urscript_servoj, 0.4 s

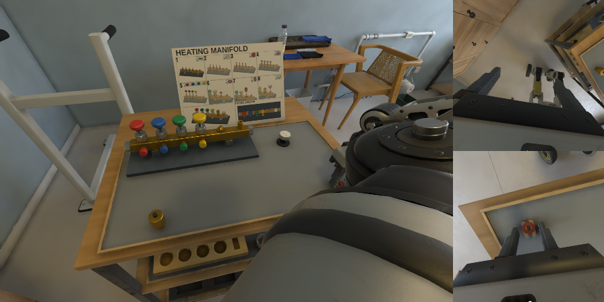R joints 68 132 -107 119 -92 53 20, 93 -535 829, 0 0 -100, 57 82 0, 40. L joints -25 125 38 116 122 -83 43, 364 275 1073, 0 0 -100, 0 -100 0, 110. Torso joints 392. Base. Head -47 43. Camera 97 -60 1270, 50 -53 -69, -73 -69 0
servoj([1.1798, 2.3060, -1.8710, 2.0686, -1.6130, 0.9296, 0.3417]) # right
rq_move(161) # right
servoj([-0.4364, 2.1888, 0.6646, 2.0159, 2.1298, -1.4544, 0.7458]) # left
rq_move(0) # left
set_torso([0.392])
set_base([0.000, 0.000, 0.0000])
set_head([-0.8145, 0.7561])

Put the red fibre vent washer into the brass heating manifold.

servoj([1.1804, 2.3020, -1.8779, 2.0667, -1.6181, 0.9231, 0.3457]) # right
set_base([0.000, 0.000, 0.0001])
